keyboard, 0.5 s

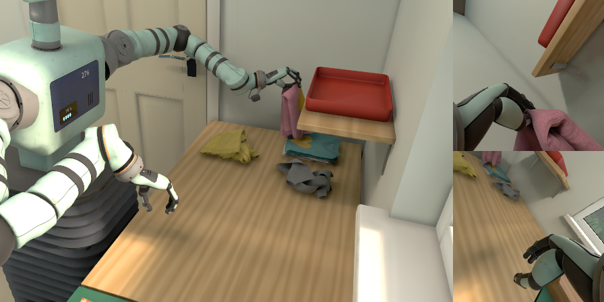R -143 571 685, 0 100 -1, 100 0 5, 30, tips 13 18 104, 18 61 105, 3 61 105. L 254 477 1225, 83 55 10, -54 84 -7, 0, tips 8 -38 102, 18 -44 105, 1 -48 106. Base. Camera 723, 1 52 86, 100 -2 0

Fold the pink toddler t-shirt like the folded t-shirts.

L> a3 r2 i1 e4 j3
